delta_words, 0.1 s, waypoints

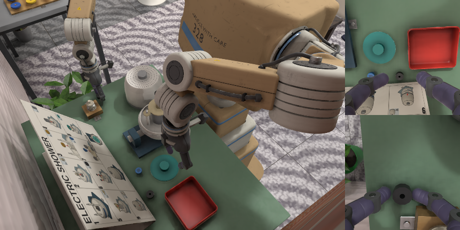R -294 816 706, 0 100 0, 55 0 -83, 26, tips 0 -23 145, 0 20 145. L 7 645 339, 0 100 0, 55 0 -83, 34, tips 0 26 146, 0 -25 146. Base. Camera 831, 0 80 60, 100 0 0

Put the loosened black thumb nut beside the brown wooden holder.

R up 8 ccw 1 open 6t500497501i500506502 L right 0 tipaway 0 open 1t500499500i500500500 B500500500
